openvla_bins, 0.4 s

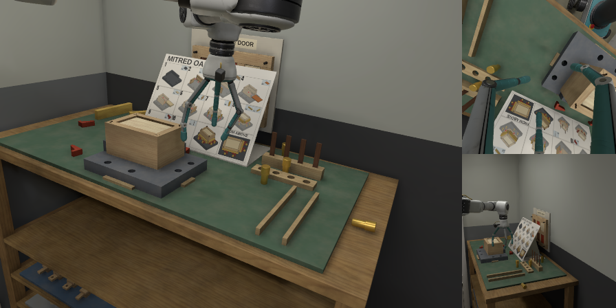R -45 -53 935, -11 91 40, -87 -28 40, 117, tips 0 -28 200, 72 42 200, -71 41 199. Base. Camera 456, 8 -92 -39

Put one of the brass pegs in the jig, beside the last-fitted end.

188 154 132 134 125 142 129 128 128 128 117 122 128 140 121 128 128 128 128
